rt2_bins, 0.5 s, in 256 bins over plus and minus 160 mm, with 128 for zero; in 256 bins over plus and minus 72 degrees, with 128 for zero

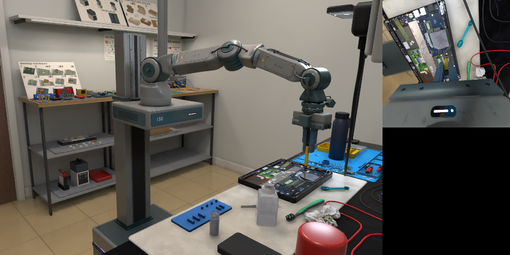R 772 74 135, 2 0 -100, 99 -16 2, 10. Base. Camera 1150 -848 409, -69 69 -23, 70 71 2

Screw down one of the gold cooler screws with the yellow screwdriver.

0 125 125 128 127 128 230 255 128 128 128
